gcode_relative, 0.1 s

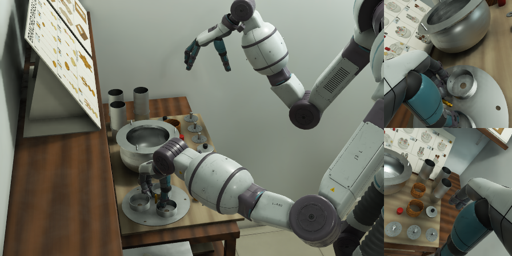R 614 -322 263, 0 0 -100, 100 0 0, 119, tips 21 -14 152, 30 130 154, 6 130 155. L 731 174 35, 0 0 -100, -74 68 1, 50, tips 20 -19 153, 33 -102 154, 10 -77 153. Base. Camera 452 1608 1174, 10 -85 -52, -99 -12 1

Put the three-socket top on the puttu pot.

T2 G91 G1 X0.2 Y1.0 Z3.7 A0.0 B0.0 C0.0 S31.7
T2 M100 (thumb) 0.1 -2.1 -0.4
T2 M100 (index) 0.3 4.3 -0.2
T2 M100 (middle) 0.2 1.6 0.8
